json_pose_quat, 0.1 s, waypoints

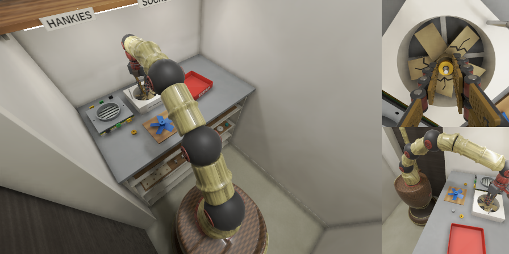R 793 -134 875, 1 0 -100, -73 -69 -1, 21. Base. Camera 36 142 1512, 45 -39 -80, -65 -76 0
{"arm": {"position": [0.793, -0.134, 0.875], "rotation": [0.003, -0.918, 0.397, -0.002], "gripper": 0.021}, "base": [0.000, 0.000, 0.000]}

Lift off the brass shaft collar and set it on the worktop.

{"arm": {"position": [0.793, -0.134, 0.878], "rotation": [0.001, -0.921, 0.390, -0.005], "gripper": 0.013}, "base": [-0.001, 0.000, 0.000]}
